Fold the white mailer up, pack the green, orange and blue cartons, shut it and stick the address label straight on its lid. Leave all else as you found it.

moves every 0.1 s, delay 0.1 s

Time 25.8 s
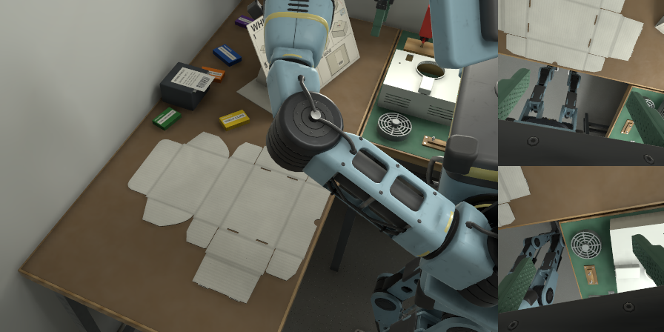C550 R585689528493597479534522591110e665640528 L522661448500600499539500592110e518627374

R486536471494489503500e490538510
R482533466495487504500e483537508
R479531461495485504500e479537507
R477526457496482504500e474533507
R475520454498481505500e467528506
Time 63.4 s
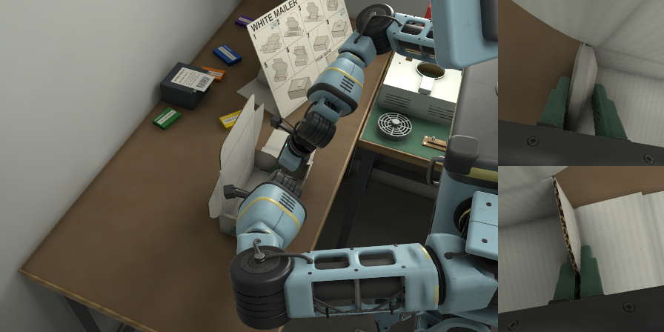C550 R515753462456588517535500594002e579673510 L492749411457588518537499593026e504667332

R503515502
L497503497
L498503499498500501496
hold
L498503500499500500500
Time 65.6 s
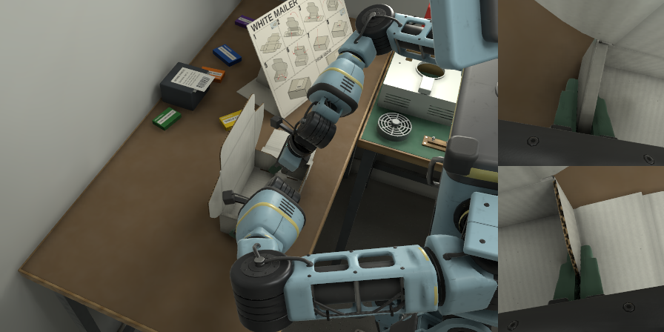C550 R516753462456588517536500593002e579673510 L491752410456588517536500593009e505670332

R500501500
hold
hold
R499499501
R499483501
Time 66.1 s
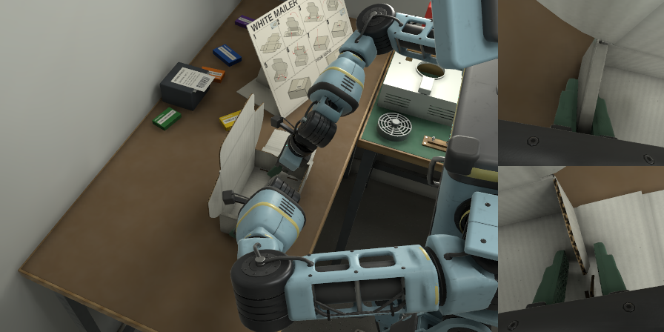C550 R516753461456588516535500594030e579673510 L491752410456588517536500593009e505670332

R499465501e500477506
R499456501e500471506
R501459504500500498518e504473508
R513475521497500491500e517479516
R525494539494500483500e530485524
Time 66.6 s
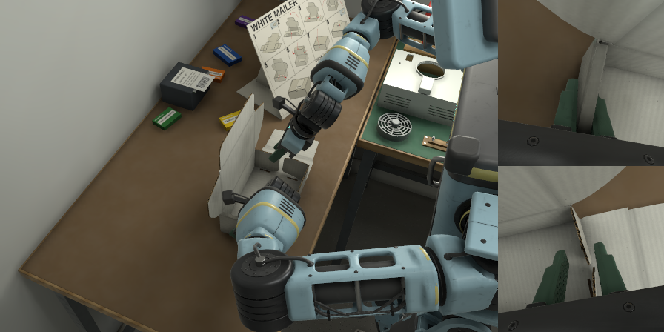C550 R517733463458589516535500594040e583660516 L491752410456588517536500593009e505670332

R529506548491500480500e536491526
R528512549489500480500
R523520548488499481500
R517528543488499484500
R510541530490499490500
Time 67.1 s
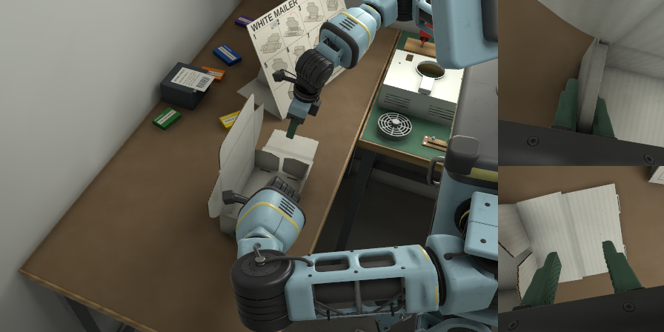C550 R531737485488599501535504593048e597659525 L491752410456588517536500593009e505670332

R504549518493500496500e503522499
R501539508e499516497
R499521503
R498509500
R499505500500500500500
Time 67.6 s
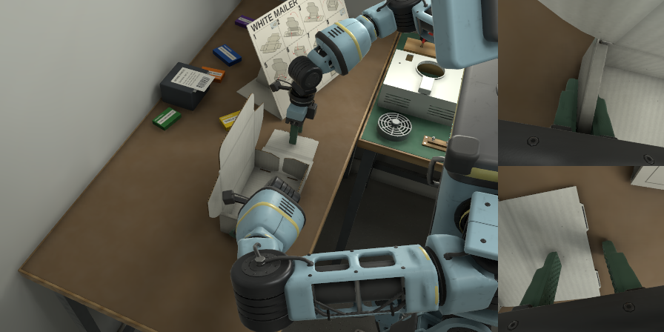C550 R534755494496599490536510593048e600667525 L491752410456588517536500593009e505669332

hold
hold
R499502497
R499501493
R497501489
R495501489
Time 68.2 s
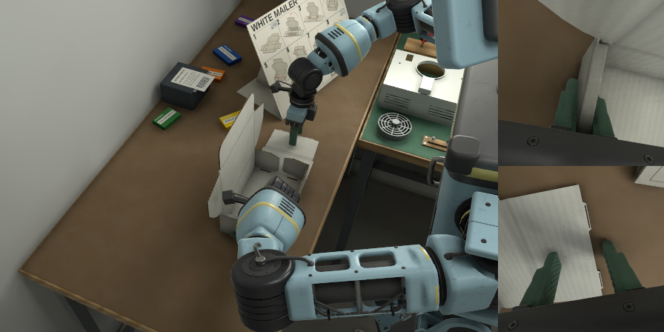C550 R534755493496600491535510593048e599667525 L491752410456588517536500593009e505670332

R496500493
R497498497
R497493497
R497488496
R497484495498500501500
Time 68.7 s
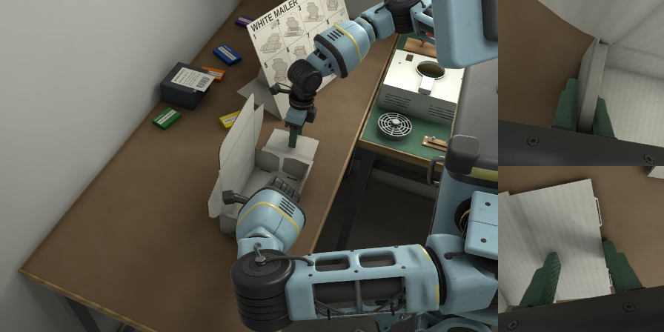C550 R533753491496600491536509593049e598666525 L491752410456588517536500593009e505670332

R496482493497500501500
R495482490497500501500
R494483487496500501500
R492483483495500501500e497492499
R493483484494499502500
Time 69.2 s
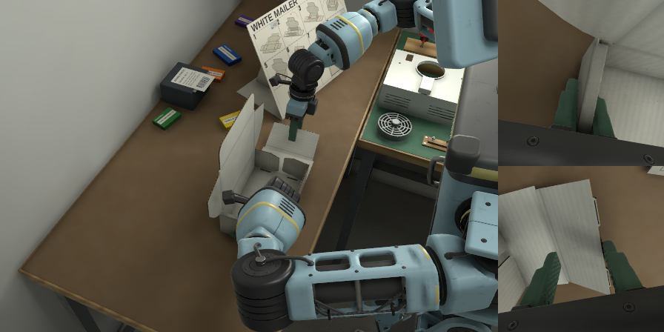C550 R532743487495599488536513592049e599663526 L491752410456588517536500593009e505669332

R499487500490499504500
R506496520486500505500
R509511528484500506500 L499515500500500500500
R507525525484500506500
R503530513487500505500
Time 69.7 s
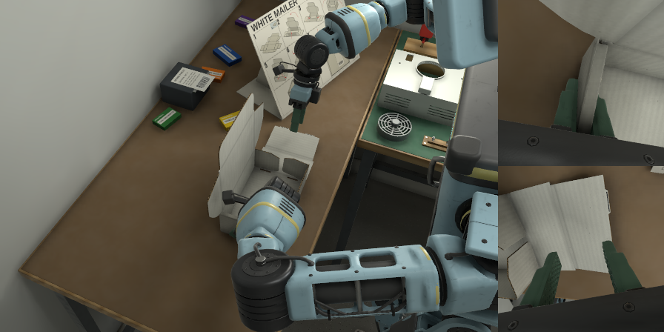C550 R534742492487594467533535587048e612667530 L491752410456588517536500593009e505669332

R498526501490500504500
R494514490
R491501482e490499498
R489483478504500498500
R490473478506500497500
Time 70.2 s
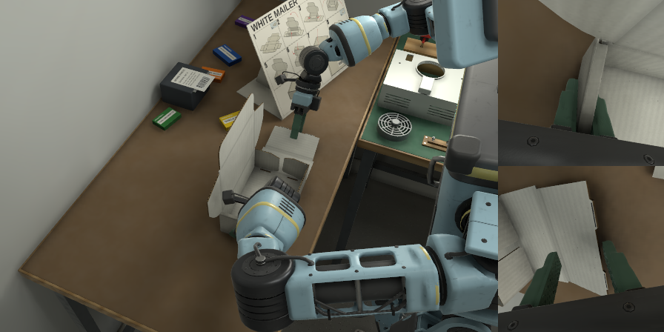C550 R533749490483589457532546583049e610669529 L491752410456588517536501593009e505670332

R493480483504500498460
R497494494502500499460
R499501499500500499460
R498501500500500500466
hold
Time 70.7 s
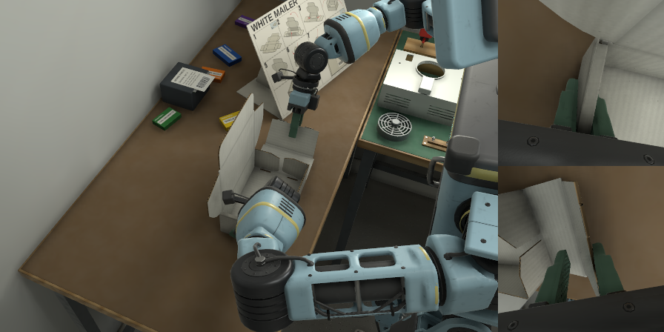C550 R531742484485591462533541585013e607666529 L491752410456588517536501593009e505670332

hold
R498499500501500499500
R496487496506500497500
R494474490512500495500
R492469483515499494500
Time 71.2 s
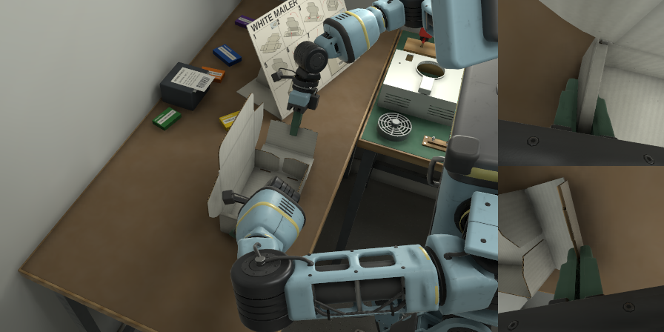C550 R530738482487594468534535587002e603662528 L491752410456588517536500593009e505670332

R490471478516499493500e464474484
R489476473516499493500e457474477
R487480469516499493500
R486486466517499493500
R487491466516499493500
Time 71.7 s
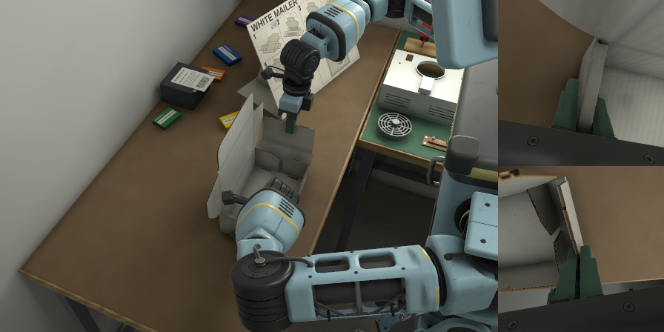C550 R525724468499600498536503593002e580650514 L491752410457588518537499593009e505670331

R491496478509499496500
hold
R500501500499499500500
R500501500
hold
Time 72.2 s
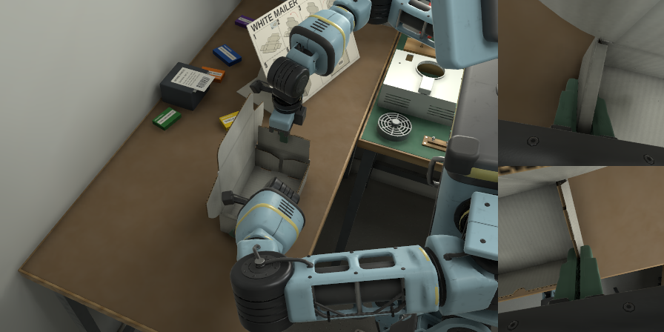C550 R522722461504599510536489593002e573649507 L491752410457588518537499593009e505670331

R498501500500500500500
hold
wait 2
R498501501500500500500
hold
hold
